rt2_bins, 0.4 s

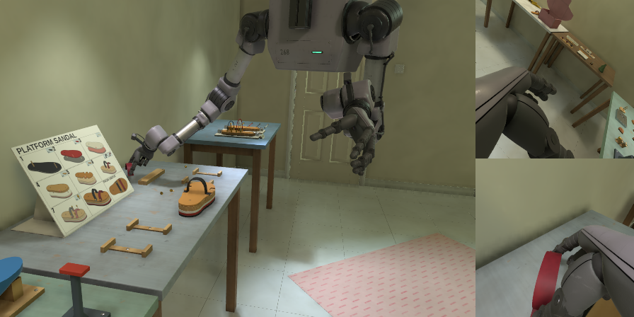R 286 -714 49, 45 -22 -87, -51 -86 -5, 56, tips 14 0 125, 25 97 127, 5 44 64, -12 41 57, -27 39 52. L 407 310 352, 84 -29 -45, -22 -95 20, 96, tips 15 12 123, 26 -105 124, 5 -106 125, -16 -106 122, -40 -102 103. Base. Camera 1118 669 526, -72 -65 -26, -67 74 3

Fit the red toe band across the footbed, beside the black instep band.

0 123 154 131 128 131 146 146 128 128 128 128 128 128 128 128 128 128 129 127 128 128 128 128 128 128 128 128 128 0 128 128 128 128 128 128 128 128 128 128 128 128 128 128 128 128 128 128
